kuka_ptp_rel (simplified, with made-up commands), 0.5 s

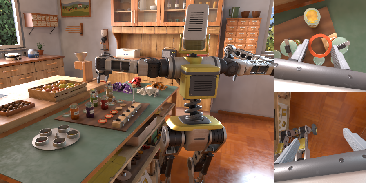R joints 9 87 11 128 -80 107 -140, 295 -360 228, 0 0 -100, 0 -100 0, 110. L joints 100 74 -99 81 79 -74 40, 504 527 183, 32 19 -93, 52 -86 0, 56. Torso joints 405. Base. Camera -1090 438 555, 95 -11 -28, -11 -99 1

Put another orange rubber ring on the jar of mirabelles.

R: PTP_REL {A1 -0.06, A2 -0.38, A3 0.23, A4 0.01, A5 -0.17, A6 0.35, A7 0.00}
L: PTP_REL {A1 -8.04, A2 -12.98, A3 2.02, A4 -32.18, A5 7.12, A6 7.55, A7 -16.24}
L: GRIP(54.5)
